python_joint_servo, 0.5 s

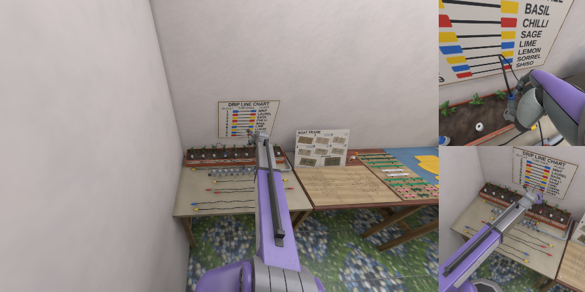R joints 23 88 174 9 -45 35, 807 -252 206, 35 38 -86, 64 -76 -7, 0, tips 18 37 104, 19 59 104, 7 32 70, -8 29 64, -17 31 56. Torso joints 704. Base. Camera 39 151 893, 74 -17 -65, -23 -97 0
arm.servo_j([0.394, 1.533, 0.174, 0.158, -0.790, 0.613])
arm.gripper.move(0.000)
arm.move_thumb(0.018, 0.037, 0.104)
arm.move_index(0.019, 0.059, 0.104)
arm.move_middle(0.007, 0.032, 0.070)
arm.move_ring(-0.008, 0.029, 0.064)
arm.move_little(-0.017, 0.031, 0.056)
torso.move(0.704)
base.move(0.000, 0.000, 0.000)

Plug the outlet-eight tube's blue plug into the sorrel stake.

arm.servo_j([0.414, 1.368, 0.180, 0.395, -0.582, 0.615])
arm.move_thumb(0.021, 0.059, 0.088)
arm.move_index(0.023, 0.040, 0.089)
arm.move_middle(0.007, 0.033, 0.069)
arm.move_ring(-0.008, 0.029, 0.062)
arm.move_little(-0.016, 0.031, 0.056)
